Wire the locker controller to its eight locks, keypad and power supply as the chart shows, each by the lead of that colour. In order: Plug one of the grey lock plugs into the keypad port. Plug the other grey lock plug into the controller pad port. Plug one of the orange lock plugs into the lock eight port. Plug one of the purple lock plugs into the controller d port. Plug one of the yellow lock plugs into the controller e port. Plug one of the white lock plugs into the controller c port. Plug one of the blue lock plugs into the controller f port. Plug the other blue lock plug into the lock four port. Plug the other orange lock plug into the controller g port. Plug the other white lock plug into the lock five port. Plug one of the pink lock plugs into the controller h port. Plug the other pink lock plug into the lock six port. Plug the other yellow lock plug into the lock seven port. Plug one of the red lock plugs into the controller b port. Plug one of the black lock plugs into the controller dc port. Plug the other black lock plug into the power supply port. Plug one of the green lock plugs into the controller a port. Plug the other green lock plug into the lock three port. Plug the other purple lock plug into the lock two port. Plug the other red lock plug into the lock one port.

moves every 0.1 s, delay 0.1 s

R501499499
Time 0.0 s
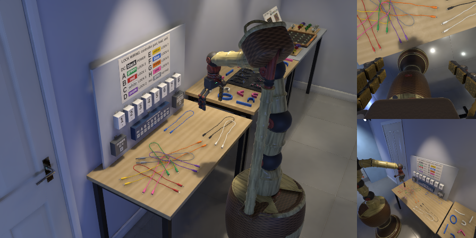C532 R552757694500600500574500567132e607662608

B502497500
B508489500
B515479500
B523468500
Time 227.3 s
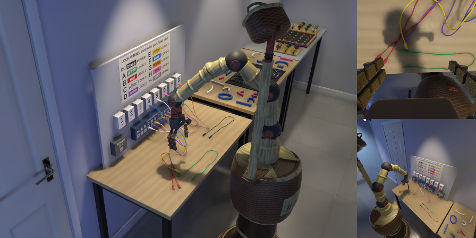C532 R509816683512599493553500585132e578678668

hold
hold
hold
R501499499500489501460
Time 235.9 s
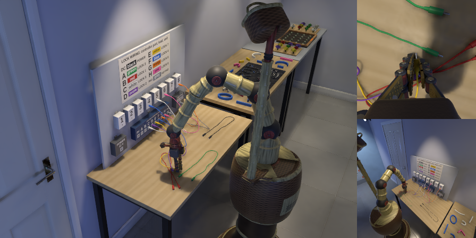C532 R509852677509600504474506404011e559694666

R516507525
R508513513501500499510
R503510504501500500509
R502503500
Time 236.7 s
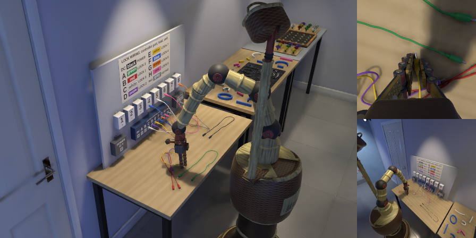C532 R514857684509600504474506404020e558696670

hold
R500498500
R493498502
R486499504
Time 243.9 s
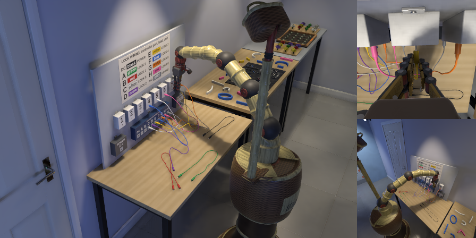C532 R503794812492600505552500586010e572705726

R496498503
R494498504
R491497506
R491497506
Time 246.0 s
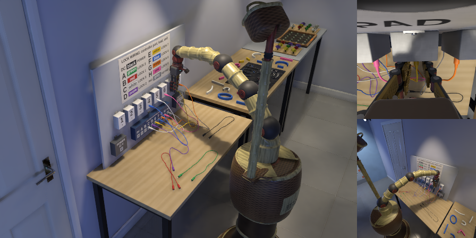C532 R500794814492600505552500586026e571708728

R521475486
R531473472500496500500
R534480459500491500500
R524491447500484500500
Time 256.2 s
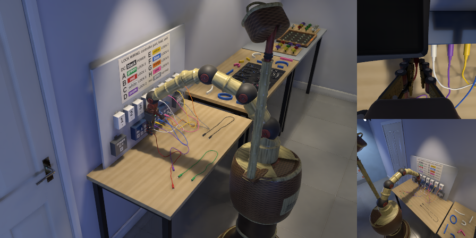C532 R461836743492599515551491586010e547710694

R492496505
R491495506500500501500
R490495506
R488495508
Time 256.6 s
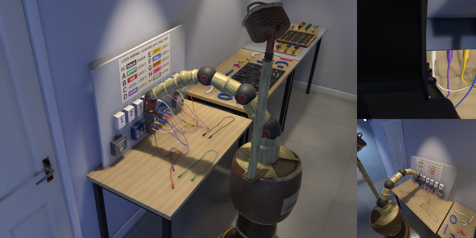C532 R460835744493599514551492586010e545712695

R489495507
R494496504
R498496501
R501497499
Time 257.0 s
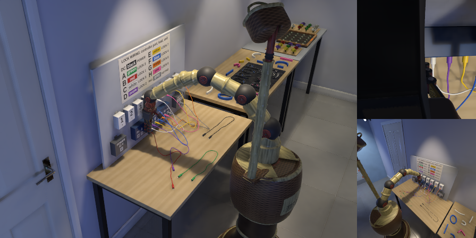C532 R458835745491598515551491586011e545712695

R502497499
hold
hold
hold
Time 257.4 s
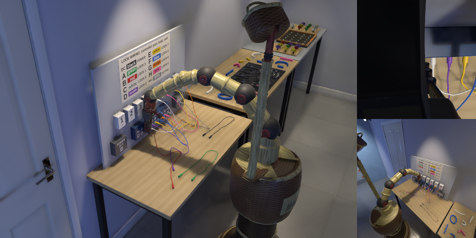C532 R458835745491598515551492586010e546711695

hold
hold
hold
hold
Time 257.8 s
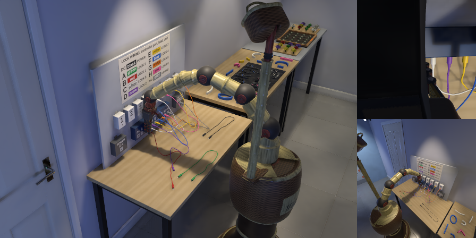C532 R458835745491598515551492586010e546711695

hold
R502497499499500499515
hold
hold
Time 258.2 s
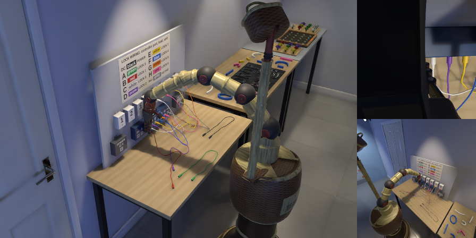C532 R458835745491598515551492586010e546711695

hold
hold
R502499500500500500500
hold
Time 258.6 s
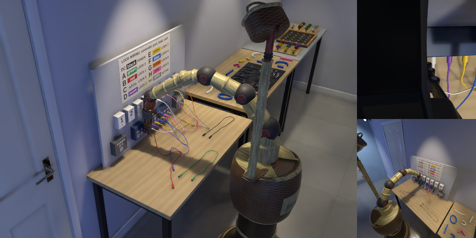C532 R458835745491599515551492586026e546712695

hold
R505494498
R514482492
R527472484
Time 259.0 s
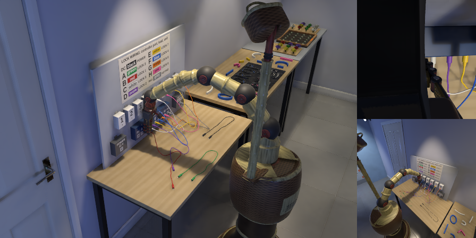C532 R459834745491599515551492586026e548709694

R541472475500498500500
R551482469500496500500
R555491467499493499500
R556496468499489499500
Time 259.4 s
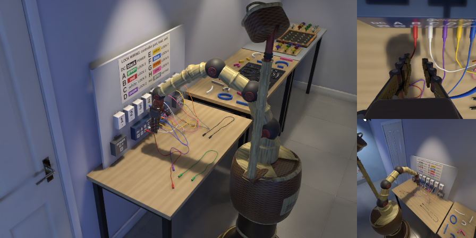C532 R479825732490598515546492588026e562692686

R557499473498486499500
R558499484498483499500
R557499506498478499500
R554499526498474498500
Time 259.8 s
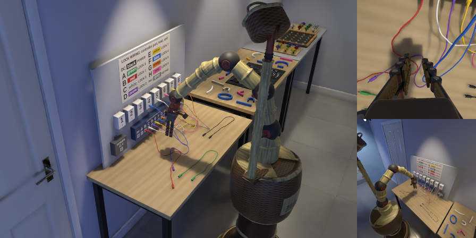C532 R500825725487599511527493596026e577682683

R550499539497472498500
R547499544498471498500
R547499545498471498500
R547498544499472498500
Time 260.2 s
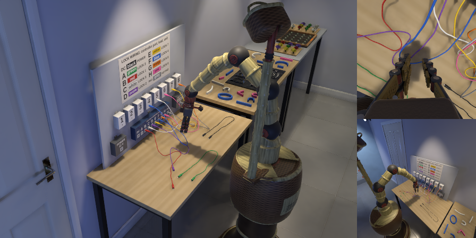C532 R520825741486599502486496599026e587681693

R547498544499472498500
R547498544499472498500
R546499545500472498500
R544499544500473498500
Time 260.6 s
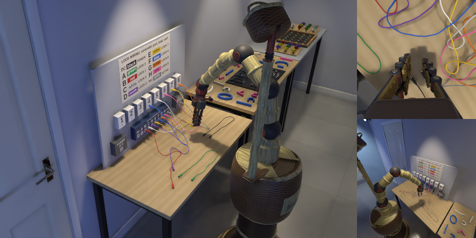C532 R542825761489599494444499582026e594683704

R539499538500476497500
R530498529501482498500
R517498514501490498500
R506498503
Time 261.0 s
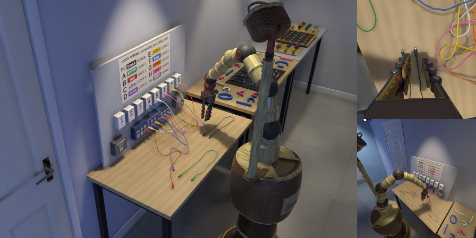C532 R554825773492599491424500565026e597686711

R500498499501500499500
hold
R500504500
R500519500
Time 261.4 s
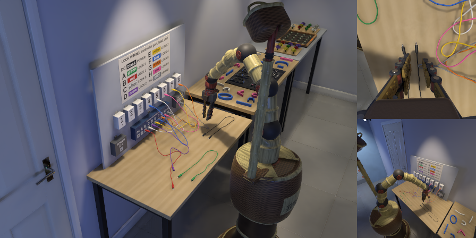C532 R554825774493599492424500565026e597686711

R500535500
R500546499501499500500
R500549499
R501547498
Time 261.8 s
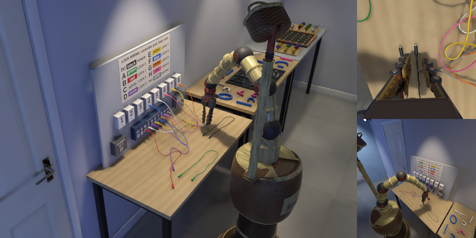C532 R554841774494599492423501564026e592695719

R500539499
R501526499
R500514500
R501507500
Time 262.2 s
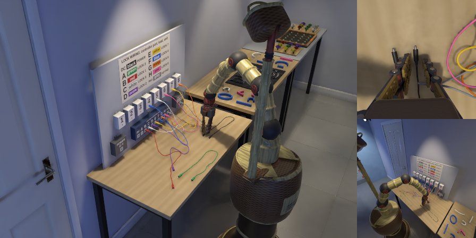C532 R554856774494599492423500564026e589703724

R501505499
hold
hold
R500501499500500500474
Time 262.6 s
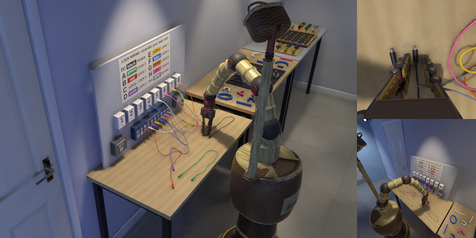C532 R554857774494600492423500564026e589704724

hold
hold
Re498500505
hold
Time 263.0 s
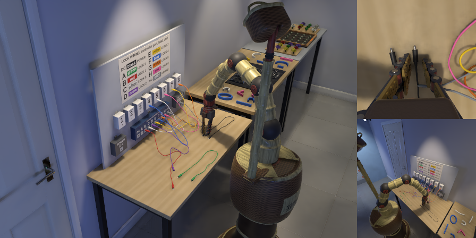C532 R554857774495600492423501564023e589704725

hold
hold
hold
hold
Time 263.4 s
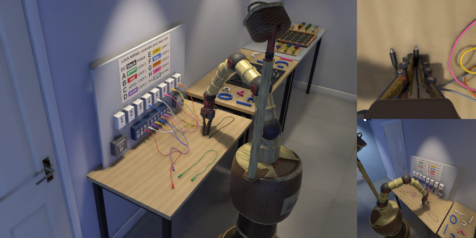C532 R554858774494600492423501564011e589704725

hold
hold
hold
R501481501500503501500
R500461502500506501500
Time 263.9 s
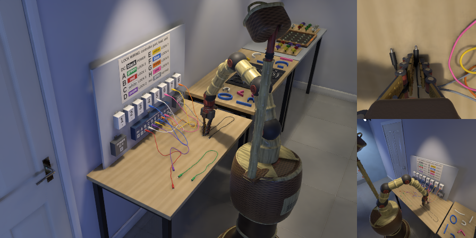C532 R554856774494599492424500565010e589702724

R492446497500509500500
R482445486500512500500
R469452476500515500500
R460463468499517500500
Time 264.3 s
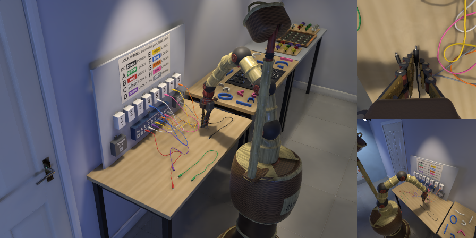C532 R547834770491600495436498577010e592689712

R454478462498520500500
R452489459499521501500
R453496456499521501500
R453496455499522502500
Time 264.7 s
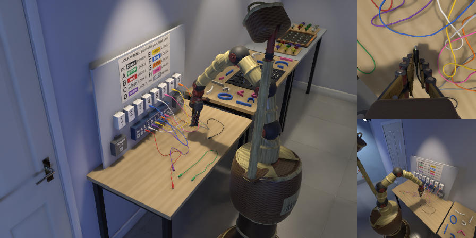C532 R527829753491600497462499592010e585685701

R453495456499522502500
R453496456499522502500
R453497457499521501500
R453497457499521501500
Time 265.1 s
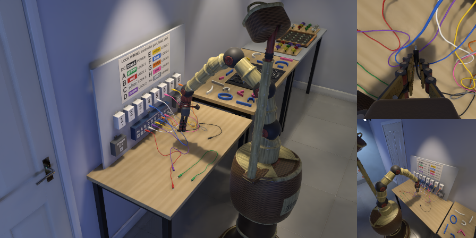C532 R505828733489599501496499600010e576685691

R453496457499522502500
R453496457499522502500
R450496462500522502500
R447497471500523501500
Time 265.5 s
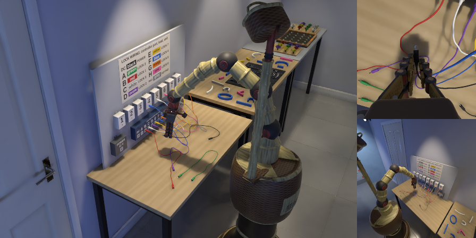C532 R487827718489599504524499597010e566688683

R445499492499523502500
R446504512499520502500
R452514523500513502500
R461523524500507501500
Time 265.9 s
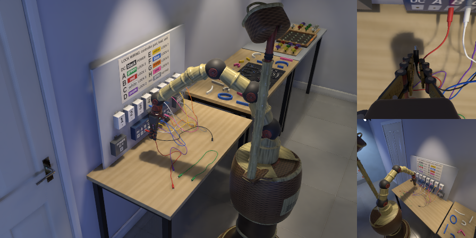C532 R464829719490599507550499587010e552699684

R472520519
R480509514501501502500
R491500507
hold
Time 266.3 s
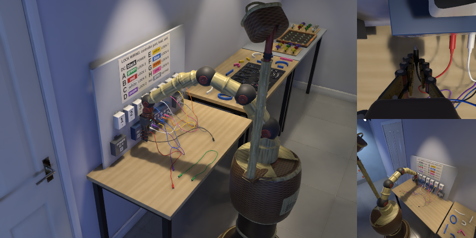C532 R454836725489599507553500585010e545709688

R502498501
hold
hold
R501499500
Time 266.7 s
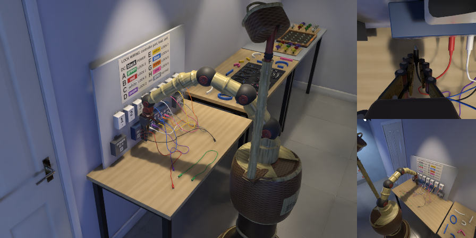C532 R454836726489599507552500585010e545709688

hold
R501497500
R498497502500499500500
R495497504500498501500
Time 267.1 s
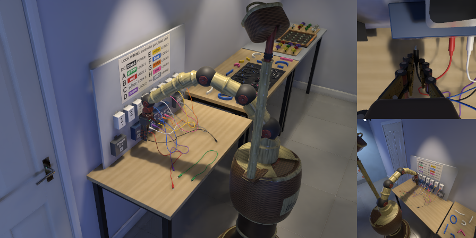C532 R453835726489599507552500586010e544709688

R494498505
R495497505
R497497503
R497496502
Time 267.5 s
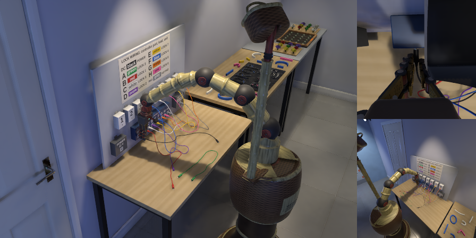C532 R451835728488599507551500586010e543711689

R495495503
R493495505
R491495506
R490494506
